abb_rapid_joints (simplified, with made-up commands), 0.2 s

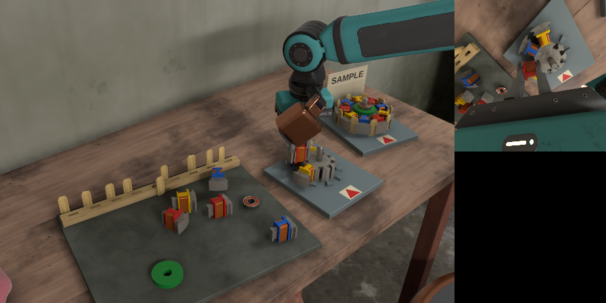R joints 45 -2 112 0 70 -129, 459 -394 100, 0 0 -100, -99 10 0, 24. Camera 855 439 710, -22 -79 -57, -96 26 0
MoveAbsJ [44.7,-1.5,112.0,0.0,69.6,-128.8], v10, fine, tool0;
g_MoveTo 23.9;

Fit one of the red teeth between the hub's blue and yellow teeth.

MoveAbsJ [44.7,-1.3,112.2,0.0,69.2,-128.8], v20, fine, tool0;
g_MoveTo 0.0;
